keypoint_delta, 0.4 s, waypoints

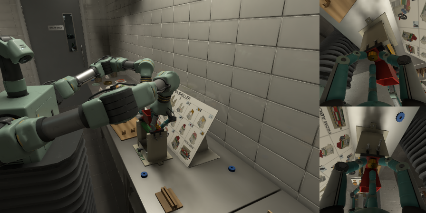R -20 419 833, -20 94 29, -98 -18 -7, 32, tips 0 -24 147, 21 12 147, -20 11 146. L -85 418 979, -5 95 -32, 93 16 32, 32, tips 0 25 147, 21 -13 147, -20 -12 146. Base. Camera 618, -1 37 93, 100 2 0

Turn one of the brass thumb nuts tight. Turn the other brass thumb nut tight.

R513504526464502488485503419t500500500i500500500m500500500 L500500500503501502495499499t500500500i501500500m499500500 B500500500
